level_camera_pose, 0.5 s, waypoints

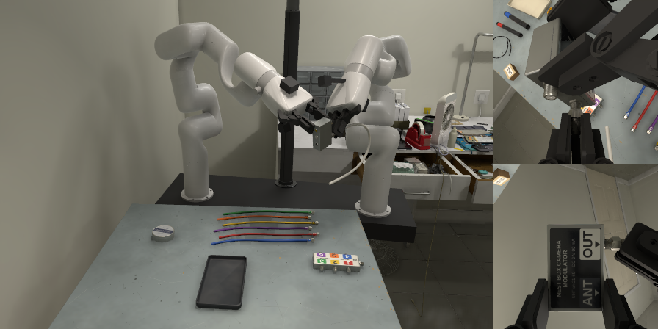R 167 294 998, 64 41 -64, 75 -21 62, 44. L 236 321 1026, -40 70 -60, -52 37 77, 8. Camera 665, 0 38 92, 100 0 0
R542574499564541436575479562044 L559580507460570440448537577008

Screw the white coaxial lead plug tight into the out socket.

R542574500565541436575478562034 L559580506455572448442521579020
